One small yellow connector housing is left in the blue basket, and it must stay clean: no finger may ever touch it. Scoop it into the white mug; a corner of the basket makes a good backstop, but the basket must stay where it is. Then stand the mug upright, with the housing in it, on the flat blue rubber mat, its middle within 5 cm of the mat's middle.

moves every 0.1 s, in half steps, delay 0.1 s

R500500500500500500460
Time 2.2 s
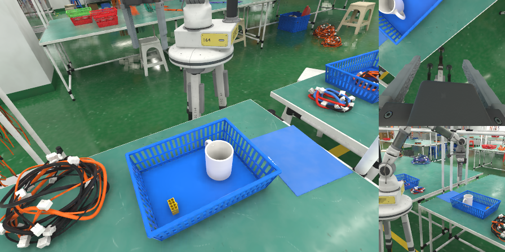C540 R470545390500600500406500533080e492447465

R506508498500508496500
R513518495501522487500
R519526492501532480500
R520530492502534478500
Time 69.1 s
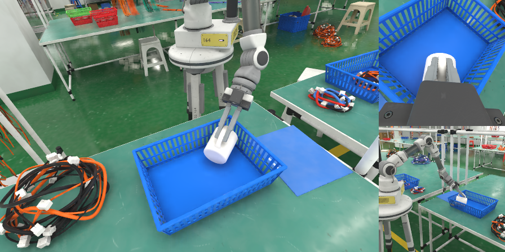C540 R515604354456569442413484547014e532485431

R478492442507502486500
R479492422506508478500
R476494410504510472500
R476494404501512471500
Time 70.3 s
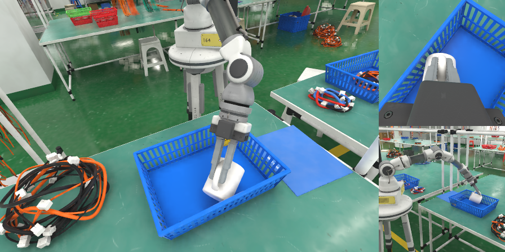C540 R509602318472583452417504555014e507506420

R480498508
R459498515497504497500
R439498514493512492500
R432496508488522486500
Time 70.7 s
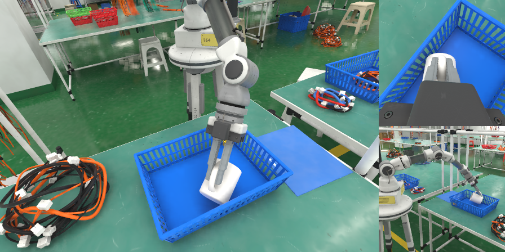C540 R505602318472582451417506556014e505504420

R429500505484526483500
R430500503482526482500e483482505
R431502505482526482500e493484505
R433500506482526483500
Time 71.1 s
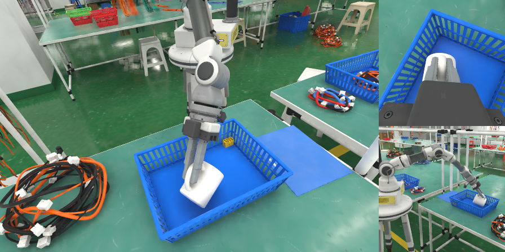C540 R490602319473580446429522567014e499500421

R437500504485524485500
R444500499489518489500
R448500495495510493500
R457500490
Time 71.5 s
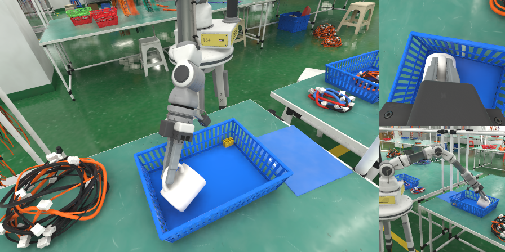C540 R477603320472577442444536575014e498499422

R462498485
R466498486
R466498486498500501500
R468496485
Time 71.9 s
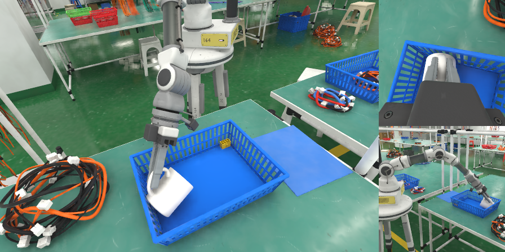C540 R469603317472577442446537575014e490502422

R481496490
R492498497
hold
hold
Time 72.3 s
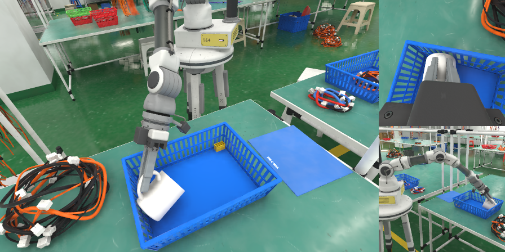C540 R464603315472576442445537575014e486505422

hold
R529498518499502503500
R557500539499504507500
R577500557499508518500e652456496
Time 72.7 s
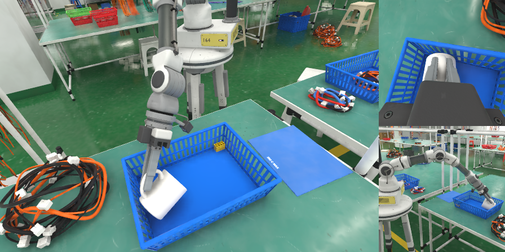C540 R468603317471576442446537575014e489503422

R575498567500514526500e673474505
R577494568499516529500e662490516
R576496569497516529500e635500525
R573496567495514530500e620508529
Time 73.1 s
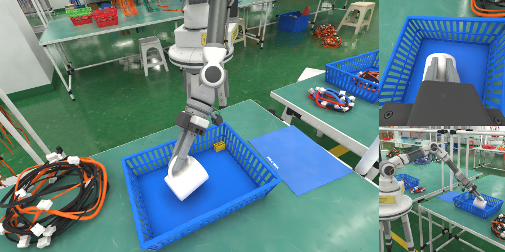C540 R484603331453568444447528580014e521497423

R567494563491508530500e608514532
R557490559486500529500e606520539
R546486555482492529500
R540482551476488527500
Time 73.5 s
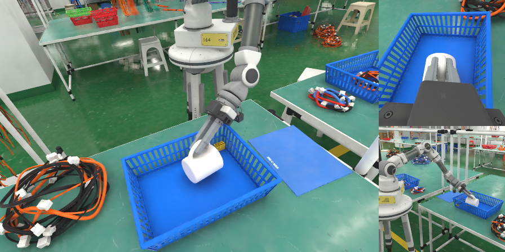C540 R497601344438552441444523579014e545499430

R536486546475488523500
R527494541472488516500
R518502534468486507500
R515510531466484501500
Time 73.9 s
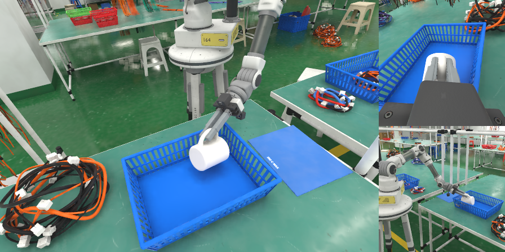C540 R504599353439530427433529568014e562507440

R516510528467486498500
R517510526478492498500
R519506520492496501500
R519502514502496504500
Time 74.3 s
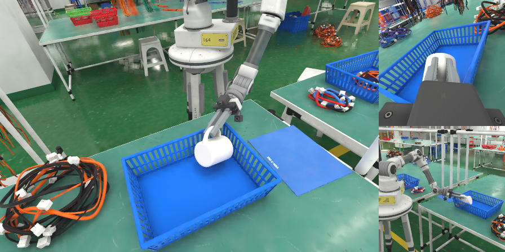C540 R507601358446516417428541555014e569517444

R514498507507494506500
R514496503513496512500
R516496498520498518500
R513498495524500516500
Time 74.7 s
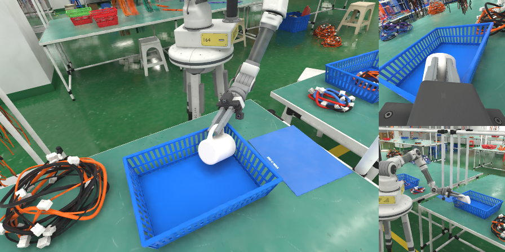C540 R511601360447519417423532556014e571516446

R505498491528502510500
R499502487529500503500e487462495
R494504485528496495500
R489508485525492488500
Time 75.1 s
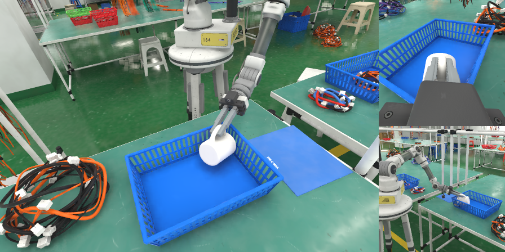C540 R511602357446532422422515560014e570510446

R489510485525490481500
R492512486520484481500
R495510489517480484500
R502506495510476492500
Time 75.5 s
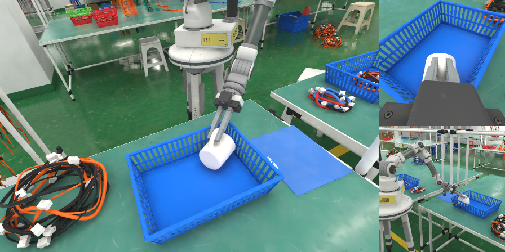C540 R509604354458551425418515555014e561499441

R508500499504474498500
R510500504502478504500
R509500505504486509500
R508500503506498515500
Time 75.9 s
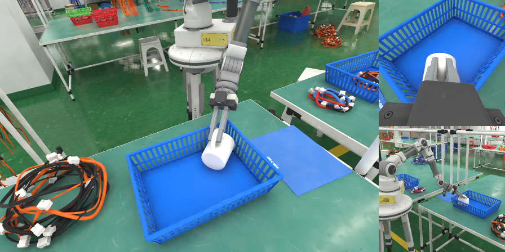C540 R511605354471554421410513542014e551494436

R505502502506508521500
R504502500511516526500
R504502500513518527500
R502502499510516524500e593590564
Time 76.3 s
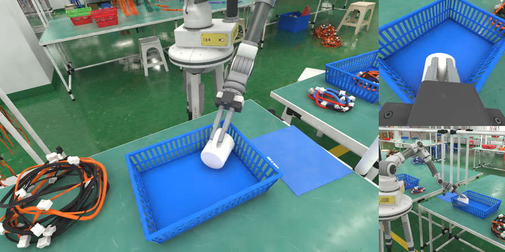C540 R512605354458555428413496548014e562499442

R509502496506510515500e566582551
R511500491505508511500e532550526
R512502493505508511500e498510494
R505506496509514516500e457470457
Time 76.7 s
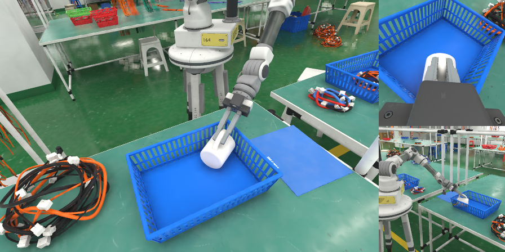C540 R514605353446553434418483554014e576514452

R502506495515520520500e436468440
R501506493517522521500
R503508492519522520500
R501508491519524520500
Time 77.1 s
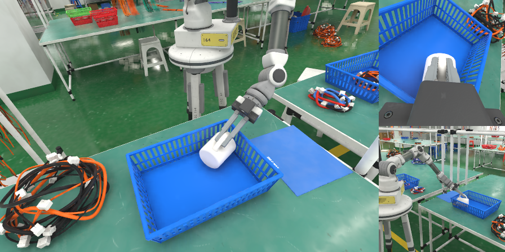C540 R514605352431550449429466562014e565508442

R499508492516524517500
R498506494509516511500
hold
hold
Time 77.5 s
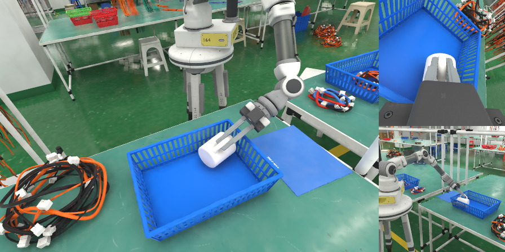C540 R514606351420548464442453566014e557516434

hold
R501500502500500504500
R504500505499498507500
R506502509500492506500
R505502513502486504500
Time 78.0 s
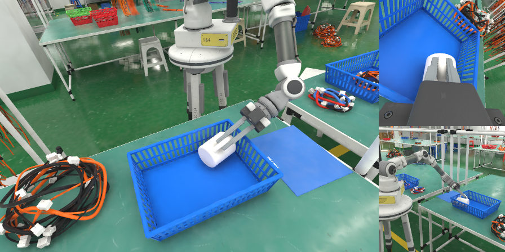C540 R514606351419546464443451566014e558517434

R503502514497484499500
R503500512492484497500
R504500509493482492500
R504502505494480485500e530474531
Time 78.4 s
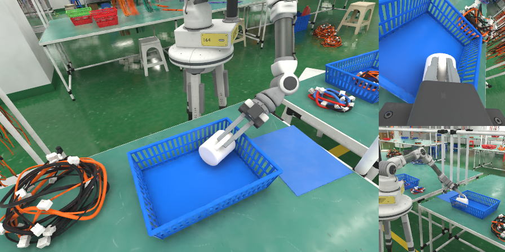C540 R515606353424545454436453561014e562513438

R502500506489484479500
R501498508483492474500
R499498509480496473500
R497496510480498473500
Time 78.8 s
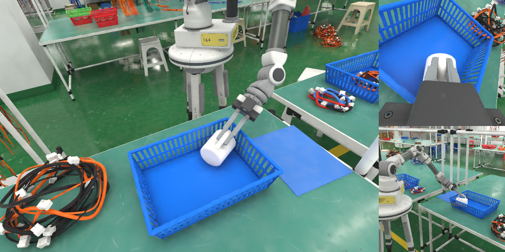C540 R516606354436551443424467556014e568508445

R496496510485500478500
R497494510487500484500
R498494505493500492500
hold
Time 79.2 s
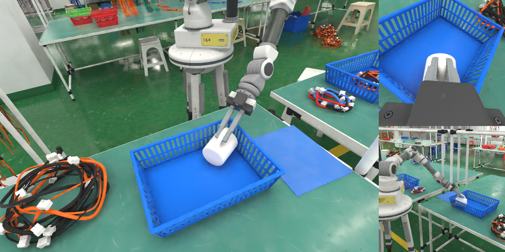C540 R515605356446554436419487558014e577512453

hold
hold
hold
R498500501506490493500
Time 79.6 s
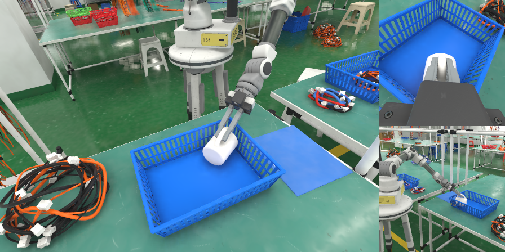C540 R515605356446554435419488558014e578514455

R501496502510482487500
R508488503514486488500e532580545
R512486497515494489500
R501490497520502485500
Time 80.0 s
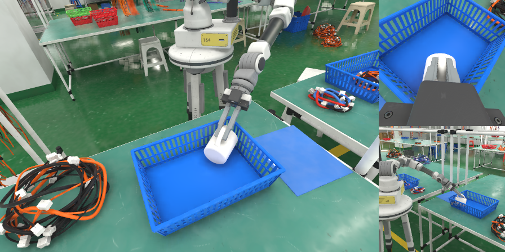C540 R516604357456562435414491550014e585529464

R500494504523506482500e460410449
R498490505522510480500
R496492506520514479500
R495494509514518481500
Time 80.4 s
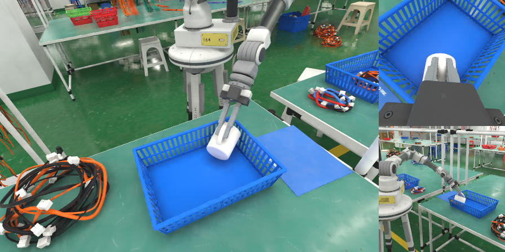C540 R516603357462576447415493552014e578513455

R495494509510520483500
R499494507509516485500
R500494506509512490500
R503494503510508494500
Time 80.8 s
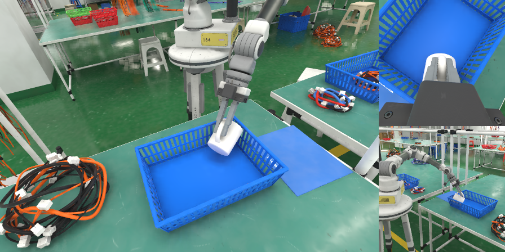C540 R515602359466585459422498562014e575511451

R503494501514506498500
R499494498520504502500
R497496499523502504500
R496496500517502504500
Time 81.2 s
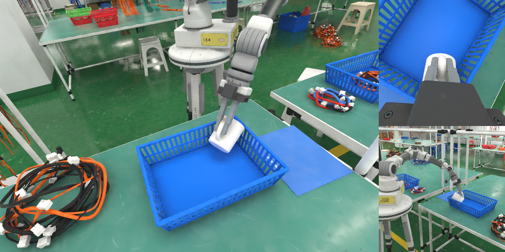C540 R515601359466589471425493565014e573512449

hold
hold
R482498482
R460498460499504498500
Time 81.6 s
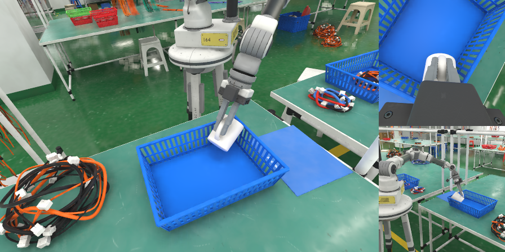C540 R515600359464591477425487565014e571514446

R431500453495512493500
R416502459491520489500e437510446
R406500461488524487500e431508446
R406502461487524490500e428504450
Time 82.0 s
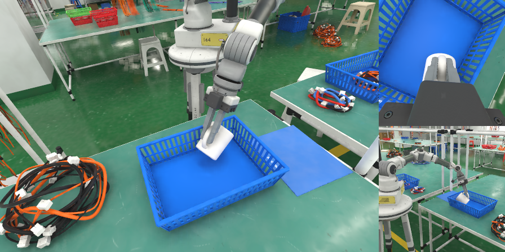C540 R502601350466591477431492572014e561516437

R405500459487524488500e422506452
R404502461488524487500
R404502461488524487500
R409502464489522489500
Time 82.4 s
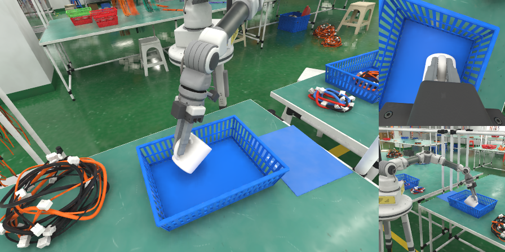C540 R482602342470592476445504583014e545518427

R430502470493514494500
R453500480497506497500
R467496483
R471498482
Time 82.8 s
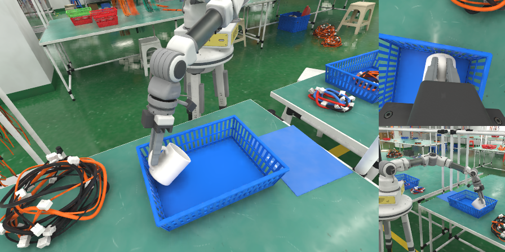C540 R467602335471592474455511588014e530520421

R473498481
R475498482
R483496490
R494498496
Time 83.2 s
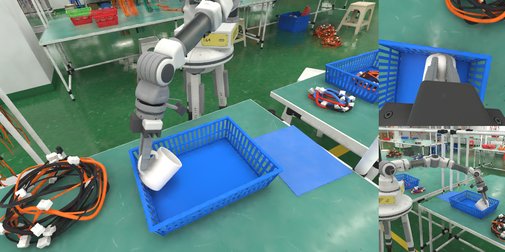C540 R461602332472592474455511588014e522523419

hold
hold
hold
R522492511500510489500
R542484519500522478500e516480502
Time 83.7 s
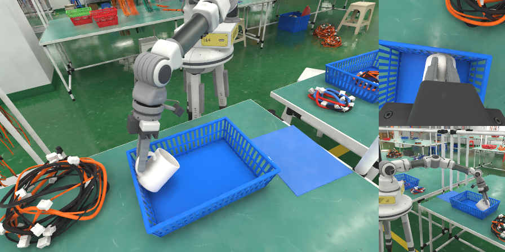C540 R460602331471592474455511588014e521523419

R555476523499526472500
R553476524499528472500
R556474525499528472500
R558476526500528474500
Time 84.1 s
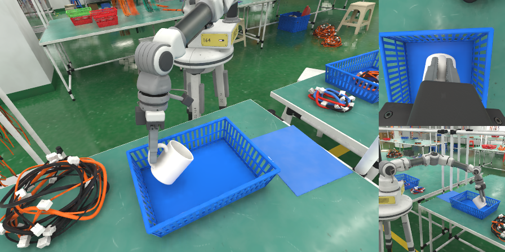C540 R470598335484596477473518595014e525517420

R560476525500526474500
R562476524499526472500
R563476526499528472500e527466513
R565480527499528472500
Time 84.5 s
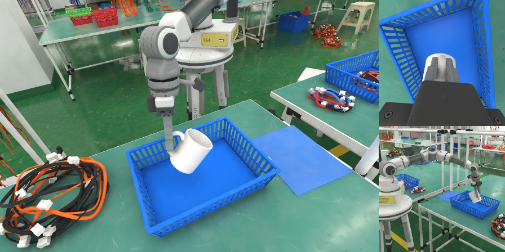C540 R482594341498598478496521598014e530508422

R572482529499526472500
R574484528499526472500
R579486528501526471500
R581486530502526473500e534468525
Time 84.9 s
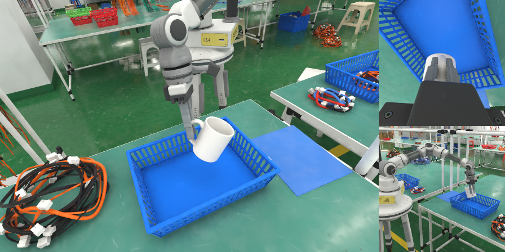C540 R497590347513596477520521596014e536500426

R587490529500526474500e542472528
R595494531498526475500
R599502531499522477500
R605508530502520478500
